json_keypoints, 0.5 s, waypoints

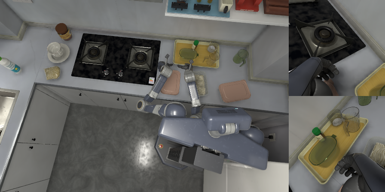R 553 238 151, 42 69 -58, 57 -70 -42, 62, tips 15 8 124, 21 85 125, 4 85 126, -13 86 121, -27 88 109. L 532 357 148, 62 -41 -67, -14 -90 42, 62, tips 15 -8 125, 21 -85 125, 4 -85 126, -13 -86 122, -27 -88 109. Base. Camera -152 287 1422, 27 12 -95, 31 -95 -3
{"right": {"points": [502.0, 154.3, 221.3, 529.6, 266.4, 168.8, 576.2, 208.8, 134.0], "thumb": [14.9, 8.5, 124.1], "index": [21.3, 85.4, 125.2], "middle": [4.2, 85.3, 125.5], "ring": [-12.9, 85.8, 121.5], "little": [-27.3, 88.1, 109.3]}, "left": {"points": [457.5, 406.4, 227.8, 526.5, 320.5, 164.8, 537.8, 394.5, 130.3], "thumb": [15.0, -7.8, 124.7], "index": [21.2, -85.1, 125.2], "middle": [3.5, -85.5, 125.6], "ring": [-12.9, -86.1, 121.6], "little": [-27.3, -87.8, 109.4]}, "base": [0.0, 0.0, 0.000]}

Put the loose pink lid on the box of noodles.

{"right": {"points": [499.4, 153.6, 222.4, 527.2, 265.7, 170.1, 574.0, 207.9, 135.4], "thumb": [14.6, 8.4, 124.8], "index": [21.3, 85.9, 125.1], "middle": [4.3, 85.5, 125.6], "ring": [-12.9, 86.0, 121.5]}, "left": {"points": [454.6, 406.1, 228.9, 523.8, 320.2, 166.1, 535.3, 394.5, 131.5], "thumb": [15.0, -7.7, 124.7], "index": [21.1, -84.5, 125.2], "middle": [3.6, -86.0, 125.6], "ring": [-12.9, -86.5, 121.6], "little": [-27.2, -87.9, 109.4]}, "base": [-105.0, 4.1, -0.031]}
